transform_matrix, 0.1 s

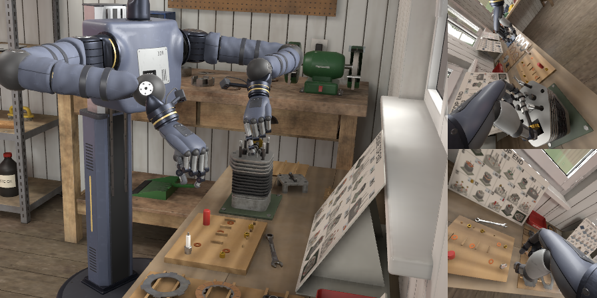R 585 -319 172, 0 0 -100, 98 20 0, 10, tips 15 29 124, 15 64 125, 7 44 74, -10 40 66, -21 39 60. L 498 34 164, 14 8 -99, -46 89 1, 58, tips 15 4 125, 14 -94 126, 6 -45 63, -10 -43 56, -22 -42 51. Base. Camera 1395 -1182 608, -61 74 -29, 76 65 4
right matrix: -0.205 0.979 0.001 0.585 0.979 0.205 -0.003 -0.319 -0.003 0.000 -1.000 0.172; gripper: 0.010; thumb: 0.015 0.029 0.124; index: 0.015 0.064 0.125; middle: 0.007 0.044 0.074; ring: -0.010 0.040 0.066; little: -0.021 0.039 0.060
left matrix: -0.878 -0.457 0.145 0.498 -0.449 0.890 0.083 0.034 -0.167 0.008 -0.986 0.164; gripper: 0.058; thumb: 0.015 0.004 0.125; index: 0.014 -0.094 0.126; middle: 0.006 -0.045 0.063; ring: -0.010 -0.043 0.056; little: -0.022 -0.042 0.051
base: 0.000 0.000 0.000

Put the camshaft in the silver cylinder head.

right matrix: -0.205 0.979 0.000 0.585 0.979 0.205 -0.003 -0.319 -0.003 -0.001 -1.000 0.172; thumb: 0.015 0.028 0.124; middle: 0.006 0.044 0.073; little: -0.022 0.039 0.059
left matrix: -0.883 -0.449 0.138 0.496 -0.440 0.893 0.092 0.034 -0.164 0.020 -0.986 0.166; gripper: 0.043; thumb: 0.017 -0.012 0.127; index: 0.015 -0.076 0.127; ring: -0.011 -0.043 0.056; little: -0.021 -0.041 0.052
